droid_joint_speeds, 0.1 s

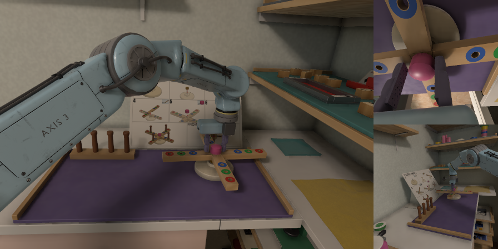R joints 36 60 -20 51 -6 85 96, 559 -469 88, 1 1 -100, 12 -99 -1, 42. Torso joints 520. Camera -78 -294 418, 92 -9 -38, -8 -100 5

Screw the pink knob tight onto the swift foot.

[0.14, 0.04, 0.44, -0.16, -0.41, 0.10, -1.86, 0.42, 0.000]
